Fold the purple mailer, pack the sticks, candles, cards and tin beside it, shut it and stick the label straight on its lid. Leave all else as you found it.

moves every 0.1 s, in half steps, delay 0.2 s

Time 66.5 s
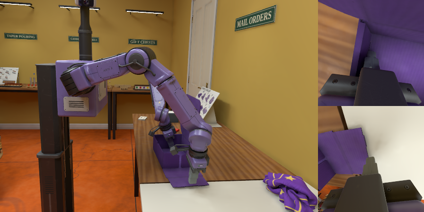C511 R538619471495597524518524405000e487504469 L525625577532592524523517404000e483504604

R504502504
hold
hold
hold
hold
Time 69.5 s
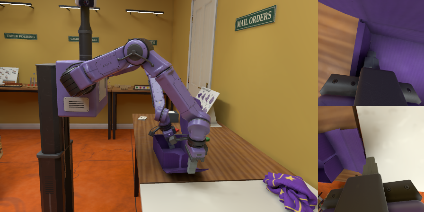C511 R537612475495597524518524405000e484496473 L525625577531592524523517404000e483504604

R507526487
hold
hold
hold
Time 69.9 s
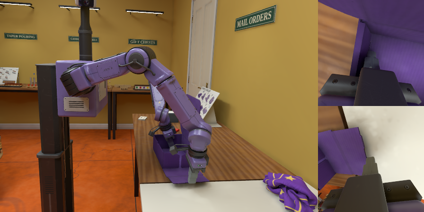C511 R538619471495597524518524405000e486503470 L525625577531592524523517404000e483504604

Re497500492
Re490504469
Re483508448
Re478514436
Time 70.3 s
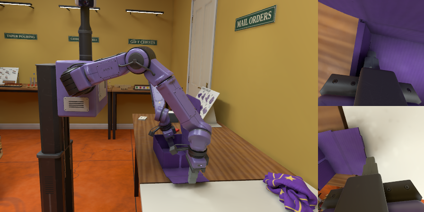C511 R538619471495597524518524405000e486503469 L525625577531592524523517404000e483505604

Re477518434
R504502501e475524436
Re474528437
Re472534439
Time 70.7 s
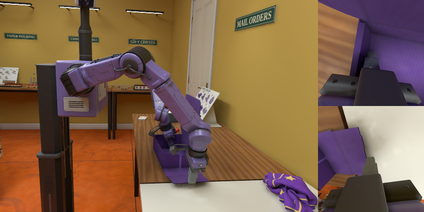C511 R538619471495597524518524405000e483505460 L525625577531592524523517404000e483505604

Re473540442
R504502501e471542446
Re473548450
Re472548454
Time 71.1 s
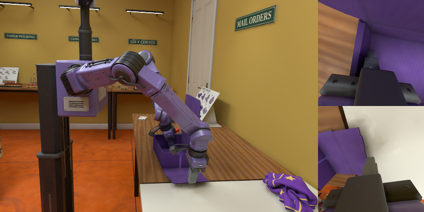C511 R538619471495597524518524405000e479510450 L525625577531592524523517404000e483505604

R504520501496500499500e486544474
R506546503489502498500e504536498
R505550513486500498500e516516518
R503534520
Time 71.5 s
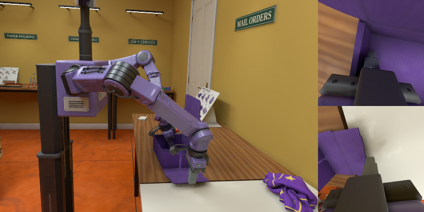C511 R538620471496597522518523404000e474518442 L525625577531592524523517404000e483505604

R499496527503500500500
R498466528519500504500
R496436540528500505500
R493416554531500507500
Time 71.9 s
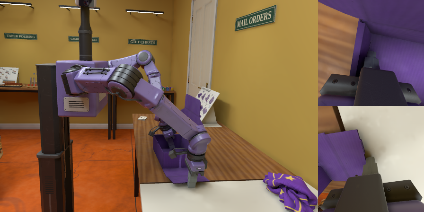C511 R538624473497598519518519403000e476520445 L525625577531592524523517404000e483504604

R491406568524500506500
R490404581e483464489
R488410592501500501500
R485418601490500499500
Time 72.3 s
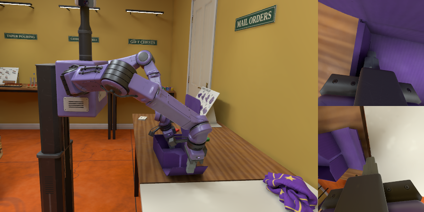C511 R536610481494594533517534407000e472517441 L525625577531592524522517404000e483505604

R483432612481500496500
R481446619476500497500
R480466627472500495500e538428591
R480482627467500494500e545436610
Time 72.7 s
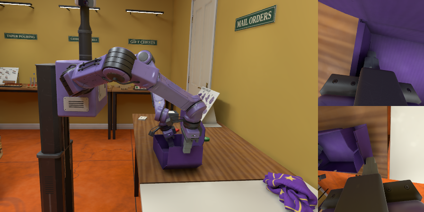C511 R534596498495596528518528406000e472508443 L525625577531592524522517404000e483505604

R480508627467500494500e548452627
R480534621469500495500e549470638
R486560597477500492500e542494622
R498580564487500488500e533512591
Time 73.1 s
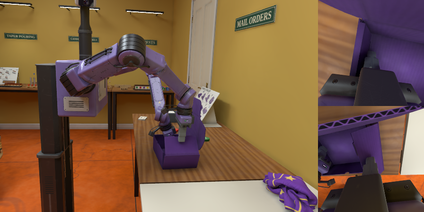C511 R530593519498600509518510402000e479496460 L525625577531592524522517404000e483505604

R508588538494500478500e522516573
R518586528495502468500e514506582
R523578522492502459500e506494602
R526570513491504456500
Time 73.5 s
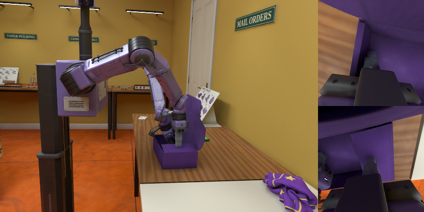C511 R529606530507600500518499402000e486496478 L525625577531592524523517404000e483505604

R528564496492504459500
R529564478492504465500e491510606
R526550467492504473500e495518569
R520534461492504485500e501516531
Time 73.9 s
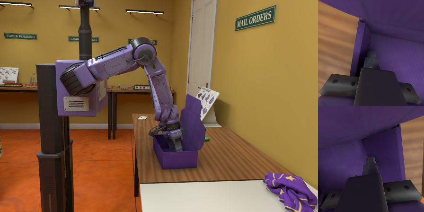C511 R532617531531595494514489402000e487495497 L525625577531592524523517404000e483505604

R516516463
R513504463
R513500463
R514496456
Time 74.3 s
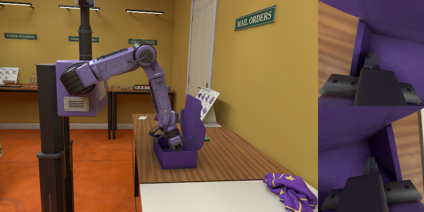C511 R535622526539591491512485402000e486497506 L525625577531592523523517404000e483505604

R516496457
R514498464
R512508476
R509520484
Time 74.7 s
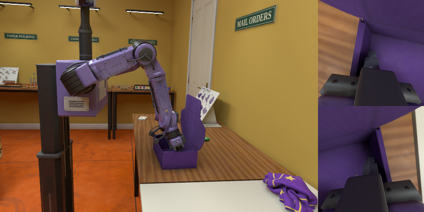C511 R536622521539592491512486402000e486496503 L525625577531592523523517404000e483505604

R509530487
R509536487
R508536486
hold
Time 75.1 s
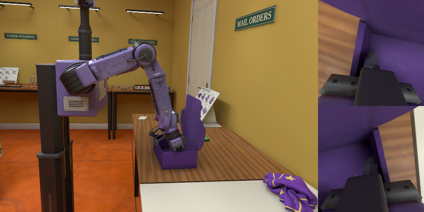C511 R536623521540591491512485402000e487497503 L525625577531592523523517404000e483505603

hold
hold
R499480504500502511500e494482486 L503474491493500504500
R491438519502500521500e487458447 L499428477486498515500
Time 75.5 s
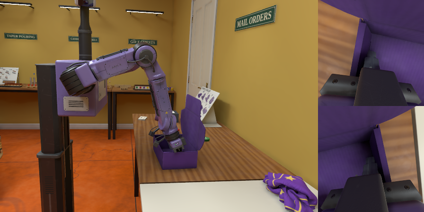C511 R536624521540591490512484402000e487498504 L525625577531592523523517404000e483505603

R482392519508498541500e486452375 L489382473474500533500
R465364517513496556500e486468331 L468360481463502545500
R454352509516494559500e479480338 L451372517462492544500
R455350510514494552500e468476382 L447398557469478534500
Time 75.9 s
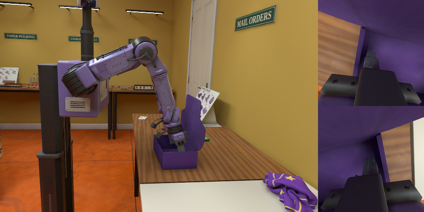C511 R535614523527596491513487402000e486493496 L524613574520597516522511403000e482500611

R461350515511496532500e457456429 L450436601481460520500
R465348520e449442461 L453466629490446510500
R471346522e446436479 L462490646496436504500
R481344523500498503540e449442490 L474504654500432503540
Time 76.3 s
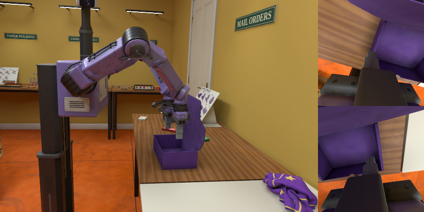C511 R528589524502600499517499402000e480488474 L516597584501600501534500406000e475493635

R495344526500498503540e456452500 L490514655500428503540
R511346527500498503540e465460511 L504524657501426501540
R521348528500500503540e472466521 L512528657501424501534
R521352528500500503532 L514528652501426501500
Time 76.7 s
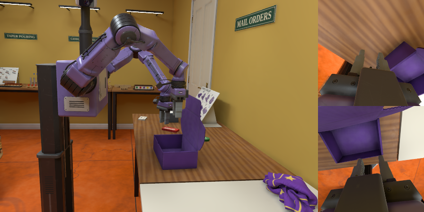C511 R525564528501600500518499402049e472478471 L512597610500600500568500427042e465489651

R514374524 L510522627500438500500e470514541
R506406517501498501500 L506514593500454500500e478512529
R502446510 L503506552501472499500e486508517
L502502524
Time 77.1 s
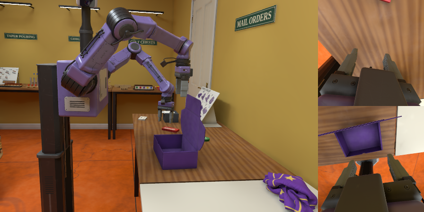C511 R528540532500600499517499401081e467473476 L515602634500600499591500459067e458491660

hold
hold
hold
hold
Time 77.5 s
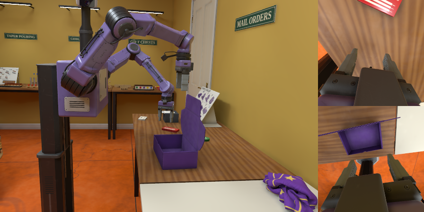C511 R529536533500600500518500402081e466472477 L515602639500600500595500468067e457492662

hold
R499500499 L499500499
R497500497 L496498499
R494498497
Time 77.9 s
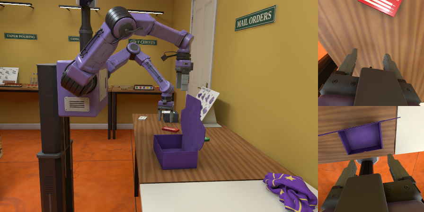C511 R529536533500600500518500402081e466472477 L515602639500600500595500468067e457492662

R496498499
hold
hold
L500500500
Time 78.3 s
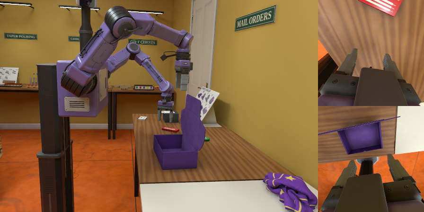C511 R528535532500600500518500402081e466471477 L515602638500600500595500468067e456492662

B500500501
B506500506
B516500516
B530501529
R510506504 L506506503 B542502542
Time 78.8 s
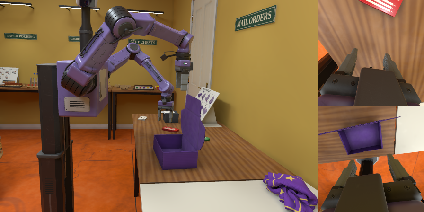C511 R528535533500600500519500402081e467471477 L514602639500600500595500468067e456492663

L506506505 B553502552
R507504507 B560503558
B566504564
B569504568
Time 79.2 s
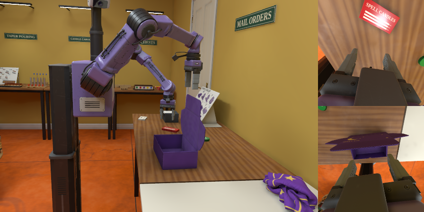C511 R545535548500600500529500404081e490471486 L520602652500600500598500478067e459492670

R499500504 B569504567
L500502503 B565504564
B560504560
B552503550
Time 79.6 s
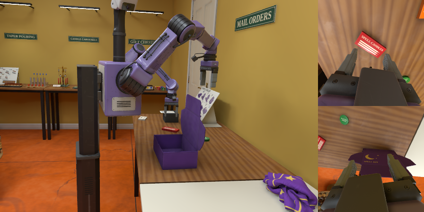C511 R570535579500600500546500411081e527471508 L526602677500600500600500496067e463491683

R493496496 B542502539
B529501528
L497496494 B516501516
R495496490 L500496494
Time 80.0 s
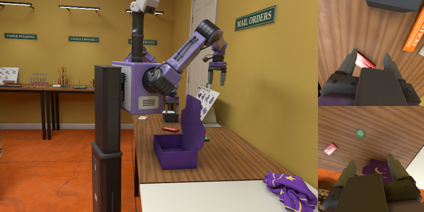C511 R586536608500600500559500419081e554471530 L528603698500600500599500512067e464492693

hold
L498496496
hold
hold
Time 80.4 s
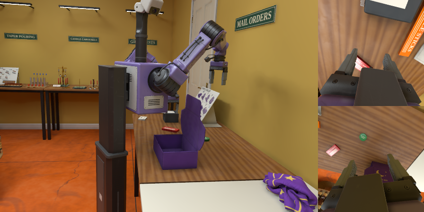C511 R588536612500600500561500421081e558471534 L528602701500600500599500514067e465492695

hold
hold
hold
L546496515 B500500500
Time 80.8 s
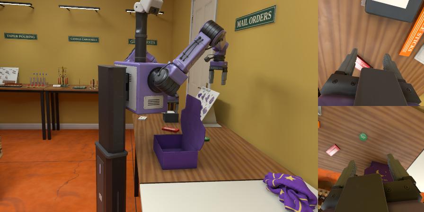C511 R588536612500600500561500421081e558471534 L528602701500600500599500514067e465491695

L593496535500502500500
L629500555e595554495
L634508568e596570494
L623518582500502500500e592588493
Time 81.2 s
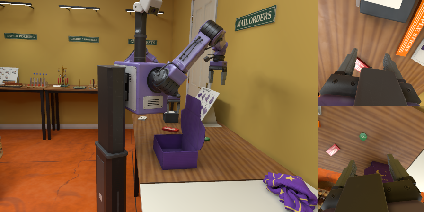C511 R587535612500600500561500421081e558471534 L533601703500600500599500514067e470493695

L605528593e589600487
L576530585e570596486
L552528568
L527518542
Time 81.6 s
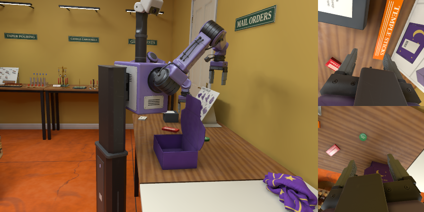C511 R588536612500600500561500421081e558471534 L555604715499600500599501513067e486507693

L512508519
hold
hold
hold
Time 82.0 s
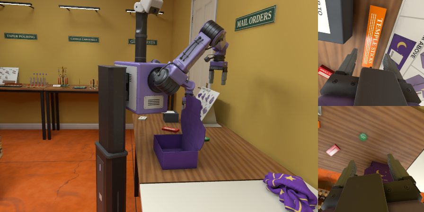C511 R588536612500600500561500421081e558471534 L562608724499600500599501513067e493518691

L499532504501500499500
L499562507501500499496
L497590506
L499590504500498500496
